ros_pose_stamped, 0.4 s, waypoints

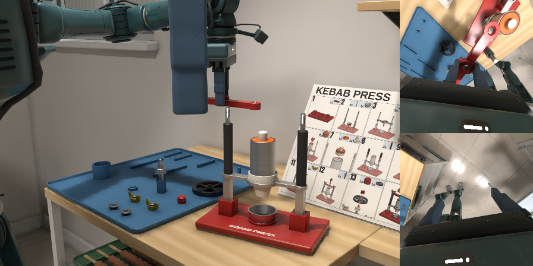R 378 -325 383, 0 0 -100, 0 -100 0, 110. L 452 322 263, 0 1 -100, -28 -96 -1, 31. Base. Camera 376 -652 425, 3 97 -24, 100 -3 -2
right_pose: {position: {x: 0.3777, y: -0.3247, z: 0.3835}, orientation: {x: 1.000, y: -0.001, z: 0.000, w: 0.001}}
right_gripper: {position: 0.1100}
left_pose: {position: {x: 0.4519, y: 0.3217, z: 0.2635}, orientation: {x: -0.990, y: 0.140, z: 0.001, w: 0.003}}
left_gripper: {position: 0.0311}
base: {forward: 0.0000, left: 0.0000, turn_left: 0.000}

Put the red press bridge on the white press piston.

right_pose: {position: {x: 0.3776, y: -0.3251, z: 0.3829}, orientation: {x: 1.000, y: -0.001, z: 0.000, w: 0.000}}
left_pose: {position: {x: 0.5197, y: 0.2252, z: 0.3146}, orientation: {x: -0.994, y: 0.109, z: 0.001, w: 0.001}}
left_gripper: {position: 0.0206}
